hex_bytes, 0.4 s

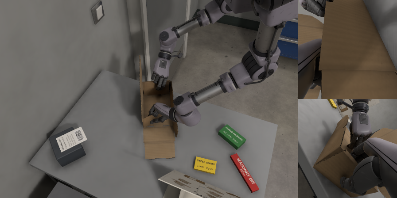R 1 969 853, -34 92 -22, -1 -23 -97, 19, tips 14 35 123, 23 69 124, 5 69 123, -12 42 64, -27 38 57. L -34 989 660, -67 73 -14, 33 12 -94, 0, tips 11 -39 124, 21 -51 125, 5 -50 124, -12 -44 55, -28 -41 51. Base. Camera 1012, -4 78 62, 100 5 0

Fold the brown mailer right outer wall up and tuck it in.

8F97F6749866A399DCD6C8008008008008008008008008008018007F2800800800800800800800800800FEE800800800800800800800800800800800800800800800800800800
